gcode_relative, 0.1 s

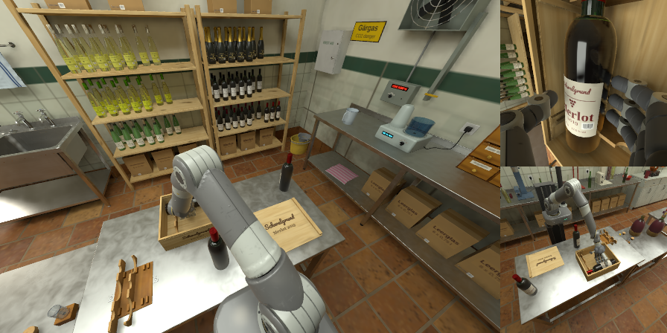R 743 216 81, 68 -1 -73, -73 5 -68, 79, tips 0 -52 175, 30 50 178, 0 50 178, -30 50 179. Base. Camera 19 122 891, 70 -31 -64, -41 -91 0

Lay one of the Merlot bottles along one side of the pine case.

G91 G1 X-6.1 Y0.3 Z17.3 A0.0 B0.0 C0.0 S78.8
M100 (thumb) 0.0 1.7 0.0
